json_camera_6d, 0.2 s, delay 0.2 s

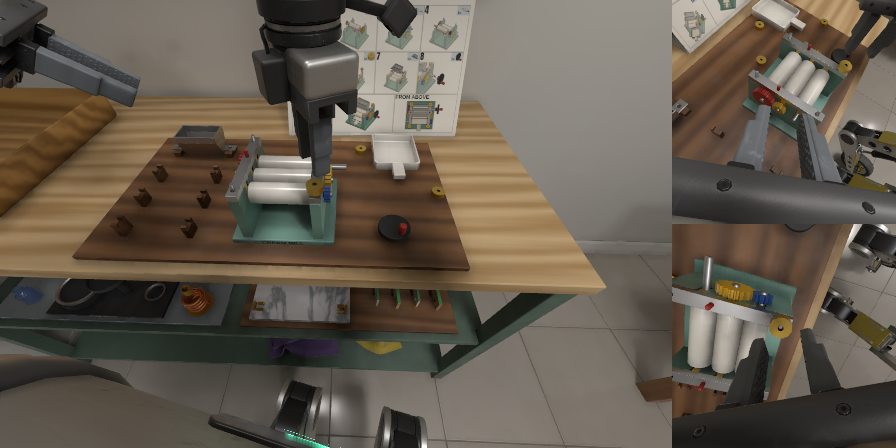R -27 -82 316, 0 64 76, 46 68 -57, 31. L -242 -157 297, 72 20 66, 36 71 -60, 26. Base. Head 14 50. Camera 1166, 0 -64 -77
{"right": {"position": [-0.027, -0.082, 0.316], "rotation": [0.889, -0.351, 0.292, 0.457, 0.680, -0.574], "gripper": 0.031}, "left": {"position": [-0.242, -0.157, 0.297], "rotation": [0.597, -0.671, -0.439, 0.357, 0.712, -0.605], "gripper": 0.026}, "base": [0.000, 0.000, 0.000], "head": [0.245, 0.872]}

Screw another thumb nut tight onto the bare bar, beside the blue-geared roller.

{"right": {"position": [-0.027, -0.082, 0.316], "rotation": [0.889, -0.352, 0.293, 0.458, 0.678, -0.575], "gripper": 0.031}, "left": {"position": [-0.242, -0.157, 0.297], "rotation": [0.597, -0.671, -0.439, 0.357, 0.712, -0.605], "gripper": 0.026}, "base": [0.000, 0.000, 0.048], "head": [0.245, 0.871]}
